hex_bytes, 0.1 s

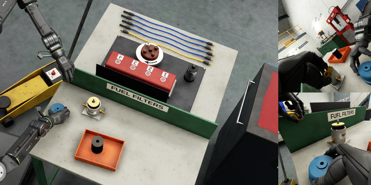R -193 1772 970, -16 66 73, 98 -1 22, 64, tips 14 1 105, 17 78 105, 3 78 105, -11 79 102, -24 75 92. L -148 1650 1074, 28 88 -37, -54 47 70, 11, tips 12 -26 104, 20 -50 105, 5 -49 105, -9 -36 47, -18 -35 43. Base. Camera 1800, 10 85 52, 99 -12 0

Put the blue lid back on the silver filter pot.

898802779800800800635800800800800800800800800800800800800800800800800800800800800800FFF80F7FE800800800800800800800800800800800800800800800800
